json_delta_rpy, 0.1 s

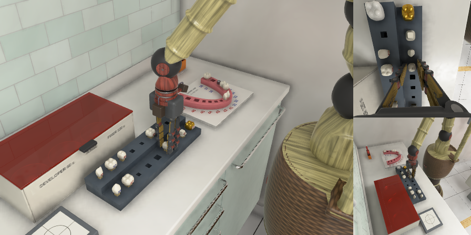R 494 191 53, 1 1 -100, -100 2 -1, 33. Camera 30 828 710, 45 -68 -58, -83 -56 0

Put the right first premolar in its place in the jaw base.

{"arm": {"rotation": {"roll": -0.1, "pitch": 0.1, "yaw": 0.0}, "grip": 0.00}}
